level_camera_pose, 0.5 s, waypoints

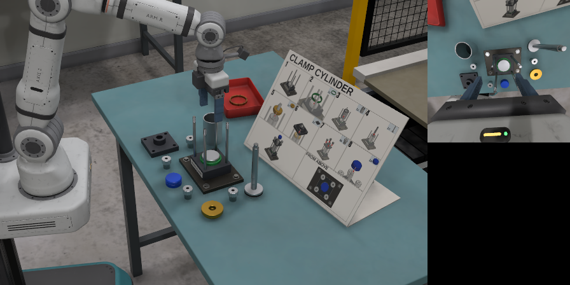R -6 837 1324, 0 100 0, 45 0 -90, 75. Camera 1027, 0 58 81, 100 0 0
R499709581500600500545500410075

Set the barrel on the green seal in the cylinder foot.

R499713607500600500545500411075
